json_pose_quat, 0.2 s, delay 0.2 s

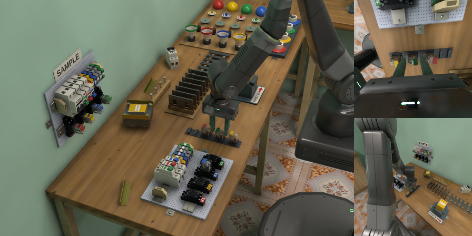R 421 176 45, 0 0 -100, 100 0 0, 38. Base. Camera 48 1303 1058, 33 -70 -63, -92 -40 -3
{"arm": {"position": [0.421, 0.176, 0.045], "rotation": [0.000, -0.708, -0.706, 0.001], "gripper": 0.038}, "base": [0.000, 0.000, 0.000]}

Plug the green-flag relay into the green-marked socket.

{"arm": {"position": [0.421, 0.177, 0.036], "gripper": 0.000}}
